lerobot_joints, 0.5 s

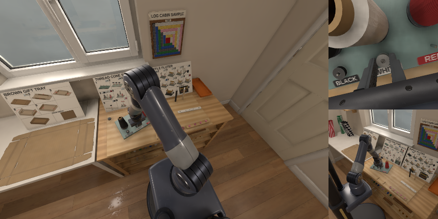R joints -24 54 93 -2 23 8, 497 188 791, 17 6 -98, 31 -95 0, 24. Torso joints 513. Base. Camera 14 131 1533, 60 -19 -78, -31 -95 0
{"j1.pos": -23.7, "j2.pos": 53.5, "j3.pos": 93.3, "j4.pos": -2.1, "j5.pos": 22.6, "j6.pos": 7.7, "grip.pos": 22, "t1.pos": 512.9, "forward.pos": 0.0, "left.pos": 0.0, "turn_left.pos": 0.0}

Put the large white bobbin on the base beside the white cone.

{"j1.pos": -23.8, "j2.pos": 53.9, "j3.pos": 93.1, "j4.pos": -2.3, "j5.pos": 22.5, "j6.pos": 8.0, "grip.pos": 35, "t1.pos": 512.9, "forward.pos": -0.2, "left.pos": 0.0, "turn_left.pos": 0.0}
